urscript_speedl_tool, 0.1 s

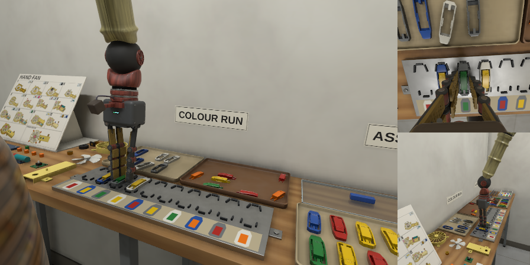R -179 229 531, -2 100 -5, 91 0 -41, 22. Base. Camera 267, 1 22 98, 100 -4 0

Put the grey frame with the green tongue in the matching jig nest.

speedl(in_tool([-0.006, -0.001, 0.003, -0.02, 0.05, -0.03]), a=5)
rq_move(230)
set_base([0.000, 0.000, 0.00])
